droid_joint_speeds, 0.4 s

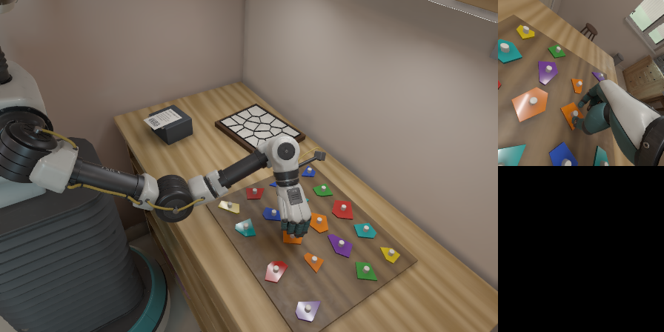R joints 56 17 62 -27 -110 81, 561 -481 48, 0 0 -100, -24 -97 0, 11, tips 15 28 124, 15 65 125, 6 43 74, -10 40 66, -21 39 60. Torso joints 233. Base. Camera 137 -851 772, 42 60 -68, 84 -54 4

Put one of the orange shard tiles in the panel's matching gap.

[-0.06, -0.01, -0.01, 0.02, 0.06, 0.05, 0.98, -0.001, 0.016, 0.000, 0.002, -0.018, 0.000, 0.000, 0.000, 0.000, 0.000, 0.000, 0.000, 0.000, 0.000, 0.000, 0.000, 0.000, 0.000, 0.000]
